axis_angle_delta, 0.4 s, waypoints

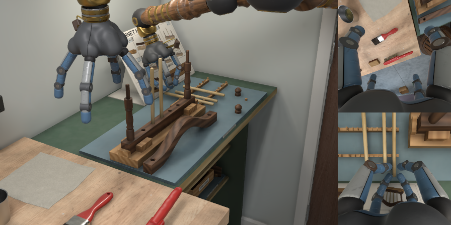R 738 -354 74, -40 15 -91, 85 44 -30, 28, tips 0 -24 179, 23 0 179, 0 24 179, -23 0 178. L 746 382 350, 0 0 -100, 0 -100 0, 195, tips 0 110 179, 110 0 179, 0 -110 179, -110 0 179. Base. Camera 399 1294 777, 18 -88 -44, -98 -20 -1

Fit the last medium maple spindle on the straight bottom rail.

right position: 0.0 -0.2 -3.9; thumb: 0.0 0.0 0.0; index: 0.0 0.0 0.0; middle: 0.0 0.0 0.0; ring: 0.0 0.0 0.0
left position: 0.0 0.0 0.0; rotation: 0.84 0.55 -0.01 0.1
base: 0.0 0.0 0.0
